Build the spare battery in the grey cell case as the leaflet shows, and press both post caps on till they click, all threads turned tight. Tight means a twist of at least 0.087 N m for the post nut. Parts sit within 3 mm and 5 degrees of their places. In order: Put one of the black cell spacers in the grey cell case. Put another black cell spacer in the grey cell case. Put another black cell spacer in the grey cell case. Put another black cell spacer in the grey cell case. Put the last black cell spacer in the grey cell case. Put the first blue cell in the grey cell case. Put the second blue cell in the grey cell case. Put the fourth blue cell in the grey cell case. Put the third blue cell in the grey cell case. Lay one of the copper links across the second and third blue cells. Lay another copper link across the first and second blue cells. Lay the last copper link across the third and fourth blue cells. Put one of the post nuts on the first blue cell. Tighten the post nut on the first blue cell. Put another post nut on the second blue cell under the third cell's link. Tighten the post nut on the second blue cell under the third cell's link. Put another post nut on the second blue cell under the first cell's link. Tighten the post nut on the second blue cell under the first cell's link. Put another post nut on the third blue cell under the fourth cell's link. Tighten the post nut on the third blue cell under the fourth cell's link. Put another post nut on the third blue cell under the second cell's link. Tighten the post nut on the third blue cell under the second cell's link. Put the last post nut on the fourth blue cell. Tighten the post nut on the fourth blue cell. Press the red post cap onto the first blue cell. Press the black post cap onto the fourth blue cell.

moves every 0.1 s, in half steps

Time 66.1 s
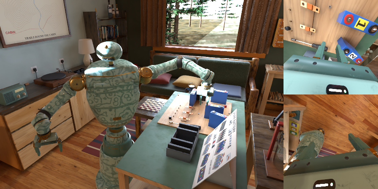C525 R364690466498600508404500472110e333661522 L610661558499600499596500473035e572597620

L537494620502444500500e459468555
L537496624502442500500
L533498623500444500500
L530500625500444500500
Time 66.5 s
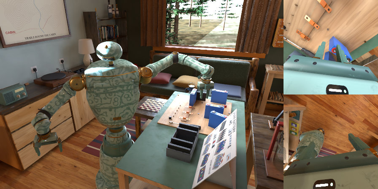C525 R364690466498600508404500472110e333661522 L618661584500600499599500514035e563590631

L526500624500444500500
L524498624502444500500
L522498626502444500500e475496525
L520500628500444500500
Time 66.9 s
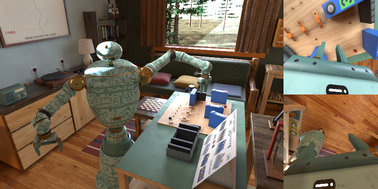C525 R364690466498600508404500472110e333661522 L623661611500600499585500553035e557588637

L516500627500444500500
L514498627502444500500
L511500620502446500500
L508502612502450500500e498526512
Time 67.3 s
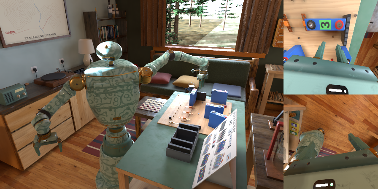C525 R364690466498600508404500472110e333661522 L626661637500600499557501582035e555589640

L505510587502462500500e500536512
L503522559500476500500
L502542529502486500500
L502556512
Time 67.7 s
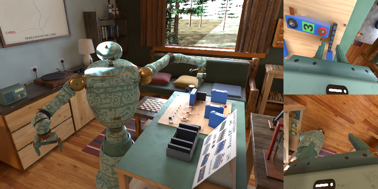C525 R364690466498600508404500472110e333661522 L627665651500600499538501592035e556596641

L501556504
L502546502500500498500
L500526500
hold
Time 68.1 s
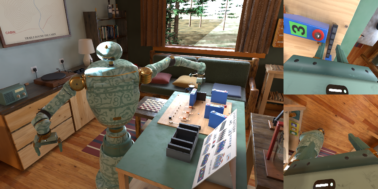C525 R364690466498600508404500472110e333661522 L627675652501600500538500593035e557601642

hold
hold
L500500500
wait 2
L500502500
L502520500
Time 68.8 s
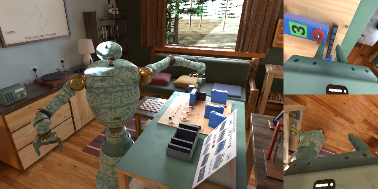C525 R364690466498600508404500472110e333661522 L627675651501600500538500593035e557601642

L504538501
L504538499
L502526498
L500512500
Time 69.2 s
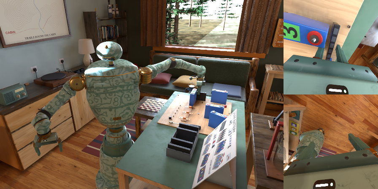C525 R364690466498600508404500472110e333661522 L628682651501600500538500593035e558606641

hold
hold
L500500500500500500465
hold
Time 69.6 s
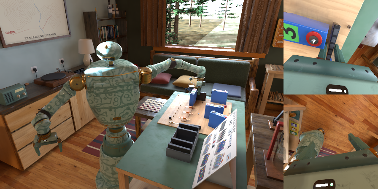C525 R364690466498600508404500472110e333661522 L628683651501600500538500593014e558606641

hold
hold
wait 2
L500472502
L500442502
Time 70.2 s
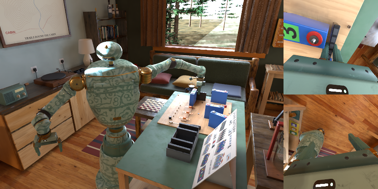C525 R364690466497600508404500472110e333661522 L628681651501600500538500593014e558605641

L498418502
L498408498
L500404500e490468501
L500404500e492474499
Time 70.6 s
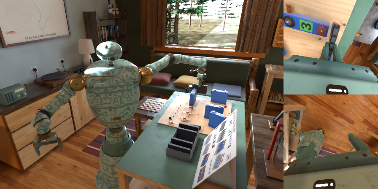C525 R364690466497600508404500472110e333661522 L628662651501600500538499593014e556596641

L498410498500502502500e494480497
L495418493500506500500e494476499
L491442479500514500500
L483466460500522500500
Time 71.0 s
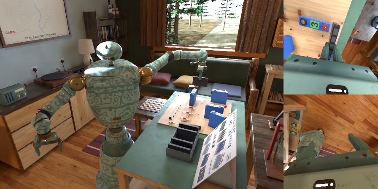C525 R364690466498600508404500472110e333661522 L627646649501600500542499591014e554591642

L473484430500540500500
L460494404500554502500
L452500387500564502500
L449500380500570502500
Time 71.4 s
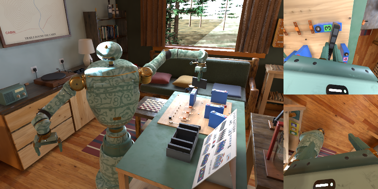C525 R364690466497600508404500472110e333661522 L619644631501600501571499570014e547587645

L447500376498572502500e493508509
L449502377498570502500e504512502
L450504375498570502500e517514494
L449508377500570502500e528514485
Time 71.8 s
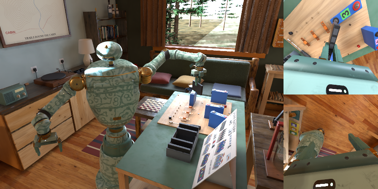C525 R364690466497600508404500472110e333660522 L609645605501600500596499527014e548589645

L449510377500572502500e537518477
L449510377500572502500e543512467
L450512375498572502500
L450512375498572502500
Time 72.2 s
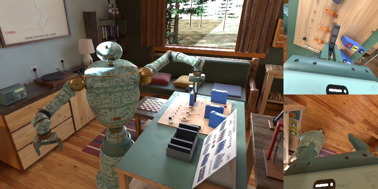C525 R364690466497600508404500472110e333661522 L598647579500600501597500476014e556591639

L450514375498572502500
L449516377500570500500
L451516377500570500500e569548416
L449516377498572500500
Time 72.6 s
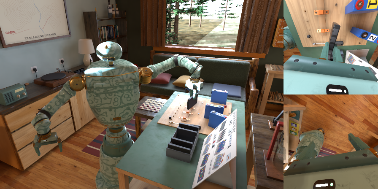C525 R364690466497600508404500472110e333661522 L588650553500600501572501431014e570598624

L451514377498572500500
L451516379500570500500
L451516377500568502500
L449516377498570502500
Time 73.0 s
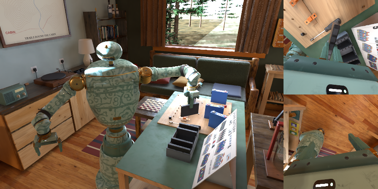C525 R364690466497600508404500472110e333660522 L577653527500600501529501404014e581612598

L451514377498570500500e505558364
L451514379498568498500
L454512385498564498500
L459516398498558500500
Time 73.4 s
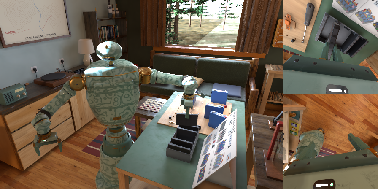C525 R364690466497600508404500472110e333660522 L567656502500600501479501402014e580623570

L471524428498542500500
L483534458498526500500
L494542481498512500500
L499546494
